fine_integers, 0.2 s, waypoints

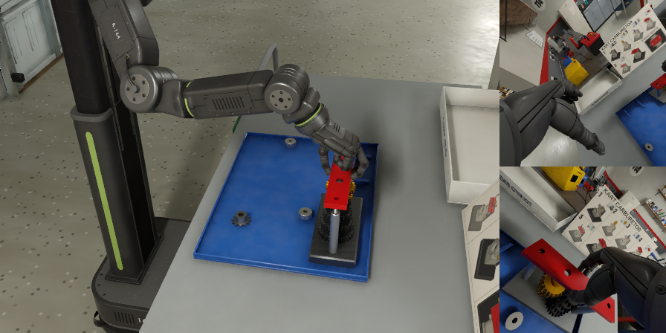R 598 -417 160, 3 0 -100, 100 -1 3, 35, tips 13 16 104, 20 63 105, 5 63 105, -9 36 47, -18 35 43. L 500 -102 486, 0 0 -100, -100 0 0, 81, tips 13 10 103, 18 -89 104, 3 -90 105, -11 -90 102, -24 -88 86. Base. Camera 644 -1302 797, -20 79 -58, 98 22 -4
59817,-41745,16036,22183,21993,323,3464,1348,1608,10431,2004,6323,10548,548,6340,10503,-881,3582,4663,-1820,3487,4264,50044,-10203,48577,22209,-22215,-48,8060,1267,1033,10331,1773,-8903,10426,334,-8952,10525,-1053,-9011,10210,-2366,-8788,8574,0,0,0

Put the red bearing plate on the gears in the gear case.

59839,-41760,15819,22181,21982,326,1918,1566,3910,9834,1903,5133,10330,538,5243,10204,-900,3605,4629,-1759,3407,4329,50018,-10203,48589,22209,-22213,-49,8060,1267,1033,10331,1773,-8903,10426,334,-8952,10525,-1053,-9011,10210,-2366,-8788,8574,11,-18,-1
